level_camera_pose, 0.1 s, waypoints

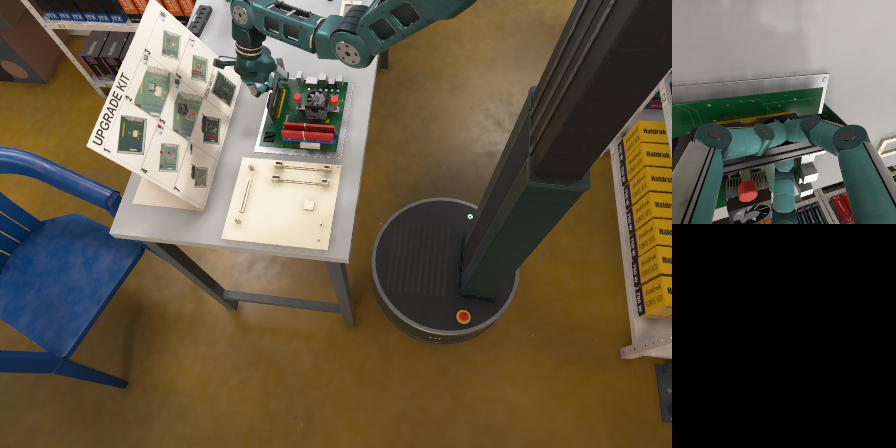R -246 906 821, 15 95 29, 58 -32 75, 7, tips 0 -6 146, 7 4 148, -19 11 152. Base. Camera 968, -8 91 41, 100 9 0
R438727455515595529558468575007t500500500i500500500m500500500 B500500500

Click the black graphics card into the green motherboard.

R438726455515595527559469575022t500516489i474485476m539478469
